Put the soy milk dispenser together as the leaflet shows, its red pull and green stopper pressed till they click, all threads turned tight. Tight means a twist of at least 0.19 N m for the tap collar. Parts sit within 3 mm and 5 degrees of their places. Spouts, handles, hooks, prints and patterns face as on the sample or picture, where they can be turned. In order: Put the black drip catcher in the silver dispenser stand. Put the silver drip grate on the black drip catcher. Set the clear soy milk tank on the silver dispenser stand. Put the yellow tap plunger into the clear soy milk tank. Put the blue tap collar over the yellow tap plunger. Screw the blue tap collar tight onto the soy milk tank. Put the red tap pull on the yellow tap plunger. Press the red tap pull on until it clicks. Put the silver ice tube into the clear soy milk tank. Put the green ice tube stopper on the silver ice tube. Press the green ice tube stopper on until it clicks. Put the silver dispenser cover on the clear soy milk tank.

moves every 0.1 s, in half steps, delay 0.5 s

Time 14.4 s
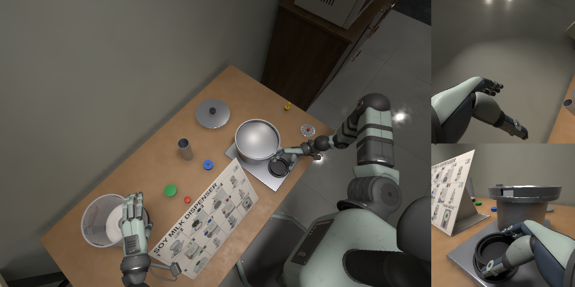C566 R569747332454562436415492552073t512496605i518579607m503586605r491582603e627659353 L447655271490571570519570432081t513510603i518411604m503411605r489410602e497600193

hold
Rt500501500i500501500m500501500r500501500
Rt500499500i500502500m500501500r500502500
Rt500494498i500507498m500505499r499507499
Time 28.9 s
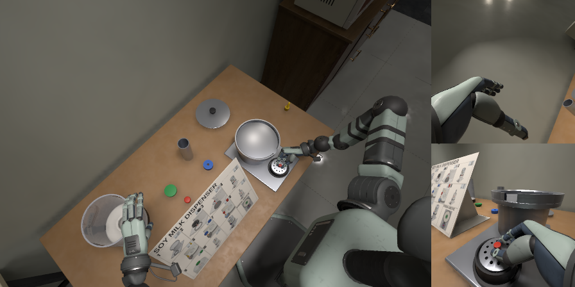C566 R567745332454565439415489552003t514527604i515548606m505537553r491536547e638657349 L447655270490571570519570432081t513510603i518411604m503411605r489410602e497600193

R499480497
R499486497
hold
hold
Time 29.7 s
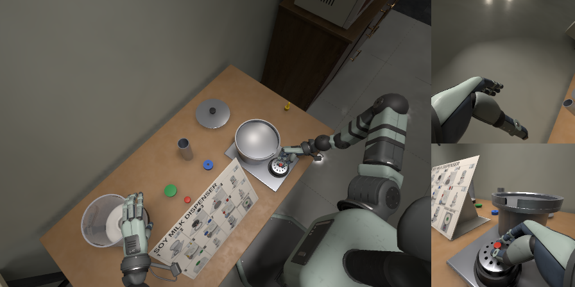C566 R567743332454565439415489552003t514527604i515548606m505537553r491536547e637655350 L447655271490571570519570432081t513510603i518411604m503411605r489410602e497600193

R503506497494500493500
R503508499
R503510499
R503510499
R501508498
R501508498
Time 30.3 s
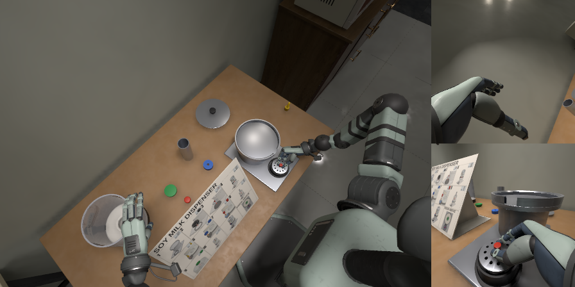C566 R568743332456564437415493552003t514527604i515548606m505537553r491536547e636655350 L447655271490571570519570432081t513510603i518411604m503411605r489410602e497600193

R501508498
R501498498
hold
hold
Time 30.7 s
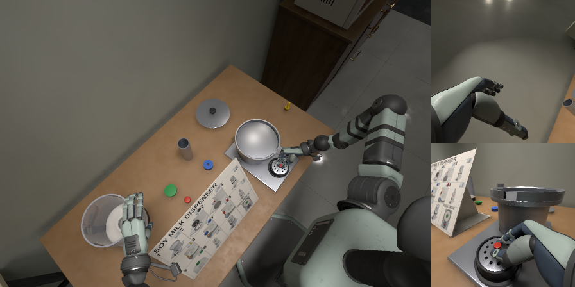C566 R568746332456564437415493552003t515527604i515548606m505537553r491536547e637657350 L447655271490571570519570432081t513510603i518411604m503411605r489410602e497600193

hold
hold
hold
R501498498t501517495 L501500498
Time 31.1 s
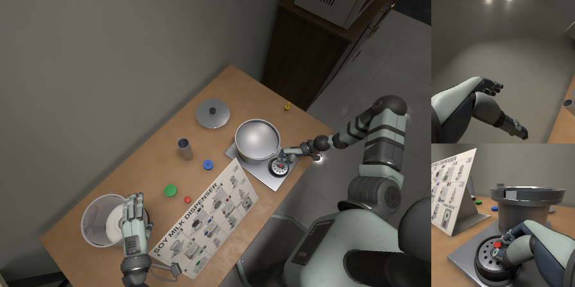C566 R568746332456564437415493552003t515527604i515548606m505537553r491536547e637657350 L447655271490571570519570432081t513510603i518411604m503411605r489410602e497600193

L493504502
L477510508e474518494
L457516516e460532487
L436520516503496499500e446546483
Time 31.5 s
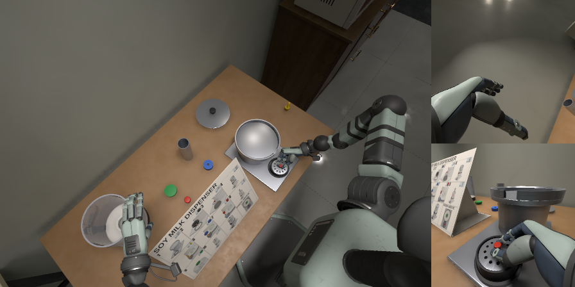C566 R568746332456564437415493552003t515527604i515548606m505537553r491536547e637657350 L447655270490571570519570432081t513510603i518411604m503411605r489410602e497600193

L416522512505492498500e439558480
L397522505508486497500e437572473
L377520486509478495500e440582468
L361518461511468494500e449588461
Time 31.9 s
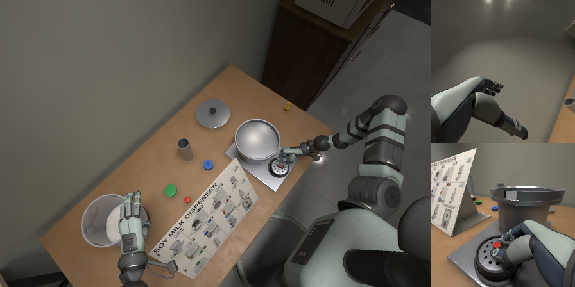C566 R568746332456564437415493552003t515527605i515548606m505537553r491536547e637657350 L442657273490571570519570432081t513510603i518411604m503411605r489410602e492604192

L352518429512460492500e457590457
L351524399513456490500e471588454
L361528372511454489500e481580456
L379530360510454487500e490570460
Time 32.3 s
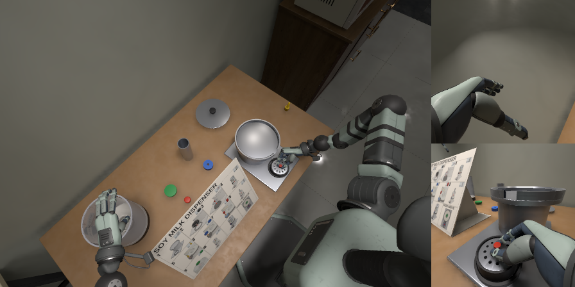C566 R568746332456564437415493552003t515527605i515548606m505537553r491536547e637657350 L420662274485568572528573437081t513510603i518411604m503411605r489410602e479619186

L407528365509458488500e497556464
L437524387506468491500e503542471
L465516424502480494500
L486508464501490496500
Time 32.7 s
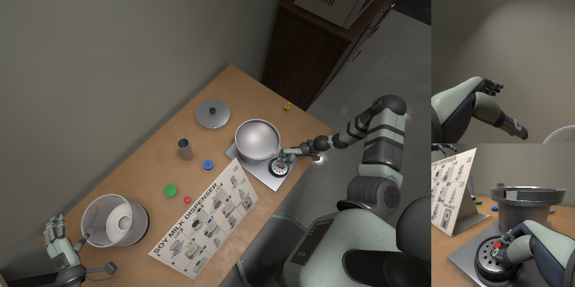C566 R568746332456564437415493552003t515527605i515548606m505537553r491536547e637657350 L387668253467564570551574456081t513510603i518411604m503411605r489410602e472638176

hold
hold
L504496501
hold
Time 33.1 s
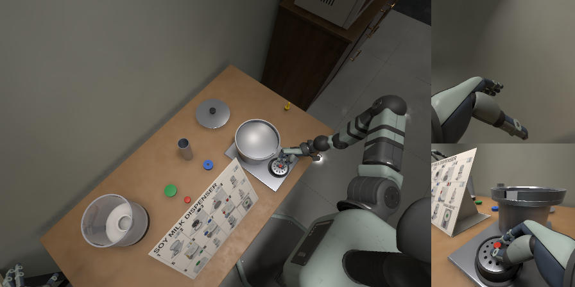C566 R568746332456564437415493552003t515527605i515548606m505537553r491536547e637657350 L371673227456564563566571474081t513510603i518411604m503411605r489410602e472647170

hold
hold
L504496500
hold
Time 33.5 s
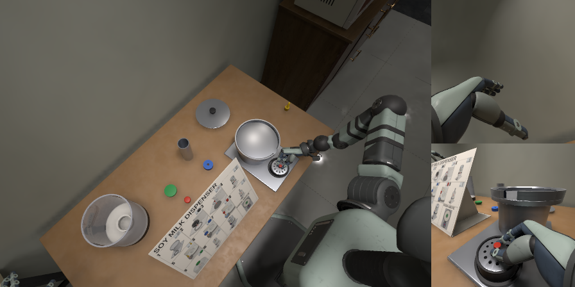C566 R568746332456564437415493552003t515527605i515548606m505537553r491536547e637657350 L371673227455564563566571475081t513510603i518411604m503411605r489410602e472647169

hold
Rt500517494 L504498500
Rt500508498i501491497
Rt500499500i500501500
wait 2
Rt500499500i500500499
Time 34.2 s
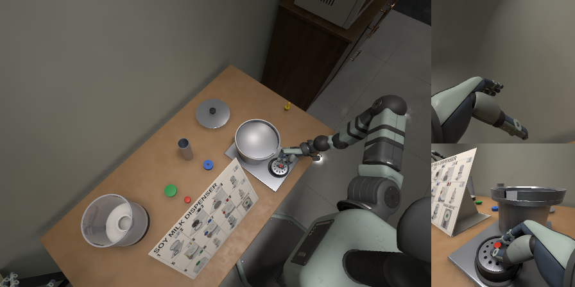C566 R568746332456564437415493552003t515527605i515548606m505537553r491536547e637657350 L371673227455564563566571475081t513510603i518411604m503411605r489410602e473647169

Rt500499500i500501500
Rt499495500i499506500m500500501r500500501
Rt499491499i499510499m500500503r500499504
Rt498489499i499510499
Rt497490499i499506500m500499506r500499504
Rt496492499m500499506r500499505
